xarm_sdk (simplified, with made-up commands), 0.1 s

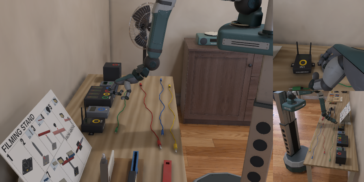R 540 343 133, 3 53 -85, 100 -5 0, 18, tips 17 23 106, 17 70 108, 6 43 74. Base. Camera -105 1453 698, 41 -83 -38, -90 -44 1
arm.set_servo_cartesian([540.0, 343.0, 133.4, 180.0, -32.1, 87.0])
arm.set_gripper_position(161)
arm.move_thumb(16.5, 23.5, 106.2)
arm.move_index(17.0, 69.9, 107.7)
arm.move_middle(6.1, 43.4, 74.5)
base.move(0.0, 0.0, 0.0)

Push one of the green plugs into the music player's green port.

arm.set_servo_cartesian([540.1, 343.1, 116.3, 180.0, -32.1, 86.9])
arm.move_thumb(16.3, 22.5, 106.3)
arm.move_index(16.9, 69.6, 107.8)
arm.move_middle(6.1, 43.4, 75.1)
base.move(-0.1, 0.0, 0.0)
